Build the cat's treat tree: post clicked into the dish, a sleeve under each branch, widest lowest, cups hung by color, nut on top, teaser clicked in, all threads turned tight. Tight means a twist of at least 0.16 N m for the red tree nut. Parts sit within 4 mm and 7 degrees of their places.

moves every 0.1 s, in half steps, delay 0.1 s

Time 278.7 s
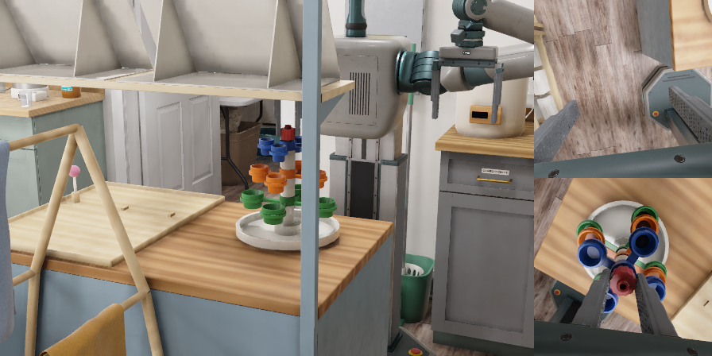C515 R513592690500600501402500519035e463510758 L619583689500600500409500542128e694543714

R498500505501638502500
R500500504501640502500
R500500504500640500500
R500500504500640500500
R500500504500640500500
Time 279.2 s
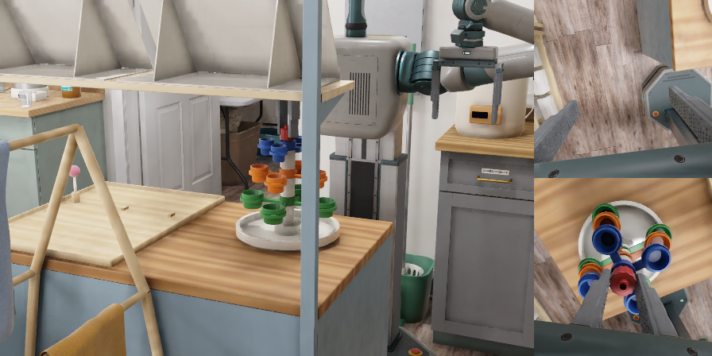C515 R513592690501600500454500589035e469502761 L619583689500600500409500542128e694543714

R500500504500640500500e560460507
R500500504500640500500
R500500504500636500500
R500500504500604500500
hold
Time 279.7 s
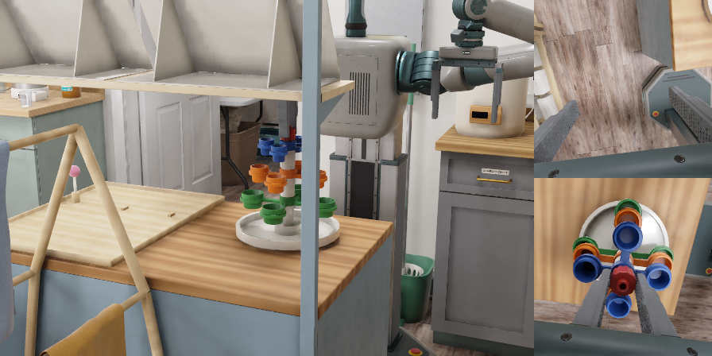C515 R513592690500600499558501581035e483492764 L619583689500600500409500542128e694543714

R499500503500524500500
hold
hold
hold
R500498504500498500511
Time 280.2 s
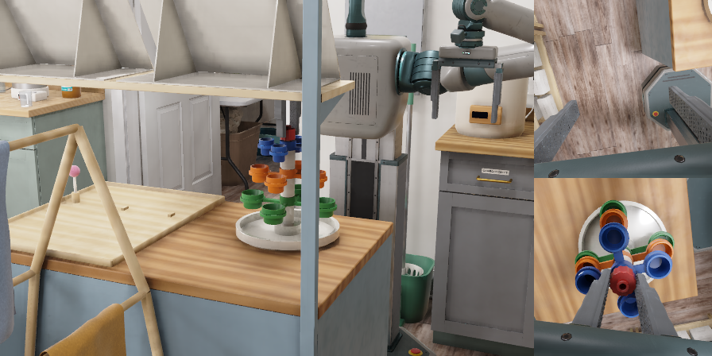C515 R513592690500600499572501570035e484491764 L619583689500600500409500542128e694543714

hold
R499498503
R499498503500500500500
R499498503500484500500
R500498504500442500500
